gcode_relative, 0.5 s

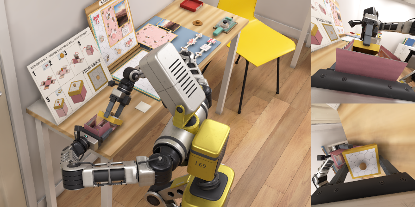R 409 -94 857, 11 70 -71, -12 -70 -70, 86. L 421 -28 846, -16 -99 0, -99 16 0, 79. Base. Camera -284 1237 2270, 26 -70 -66, -91 -40 7

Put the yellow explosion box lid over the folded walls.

T1 G91 G1 X4.7 Y25.7 Z27.9 A-6.6 B0.9 C0.0 S83.7
T2 G91 G1 X-0.5 Y-0.1 Z-13.8 A0.0 B0.0 C0.0 S78.6
